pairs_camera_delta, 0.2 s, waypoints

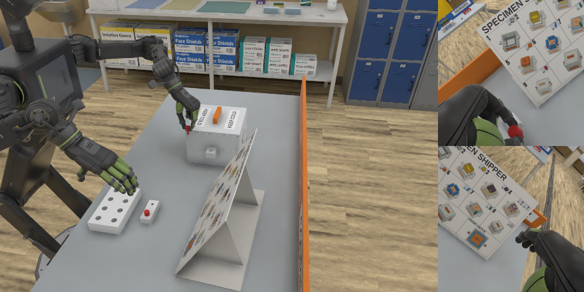R -277 94 873, 1 82 57, 98 10 -17, 96, tips 15 -25 116, 21 118 116, 4 119 118, -12 119 114, -28 112 97. L -115 -71 1284, -3 89 46, -90 -22 37, 3, tips 15 -35 124, 17 -60 125, 6 -45 63, -10 -43 56, -22 -41 51. Base. Camera 865, -1 -82 -57

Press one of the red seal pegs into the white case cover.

R: position x=+0 y=+0 z=+0 rotation rx=-0.1 ry=+0.0 rz=+0.0 thumb thumb_x=+0 thumb_y=+0 thumb_z=+0 index index_x=+0 index_y=+0 index_z=+0 middle middle_x=+0 middle_y=+0 middle_z=+0 ring ring_x=+0 ring_y=+0 ring_z=+0 little little_x=-1 little_y=+2 little_z=-2 | L: position x=+25 y=-42 z=+28 rotation rx=+0.0 ry=-0.1 rz=+0.0 grip=-3 thumb thumb_x=+4 thumb_y=-30 thumb_z=-13 index index_x=+4 index_y=+29 index_z=-14 middle middle_x=+0 middle_y=+0 middle_z=+0 ring ring_x=+0 ring_y=+1 ring_z=+0 little little_x=+0 little_y=+0 little_z=+0 | base forward=+0 left=+0 turn_left=+0.0
